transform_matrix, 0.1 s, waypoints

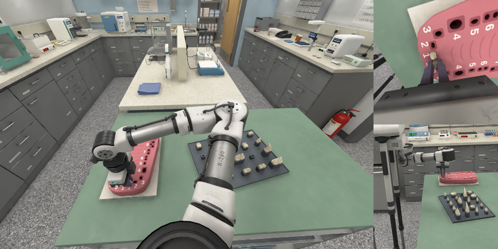R 530 205 71, 0 -1 -100, 100 1 0, 12. Base. Head -3 42. Camera 253 -5 610, 74 -5 -67, -6 -100 0
matrix: -0.009 1.000 -0.001 0.530 1.000 0.009 -0.008 0.205 -0.008 -0.001 -1.000 0.071; gripper: 0.012
base: 0.000 0.000 0.000
head: -0.061 0.733

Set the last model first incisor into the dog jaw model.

matrix: -0.009 1.000 0.007 0.531 1.000 0.009 0.001 0.205 0.001 0.007 -1.000 0.069; gripper: 0.020
head: -0.049 0.735
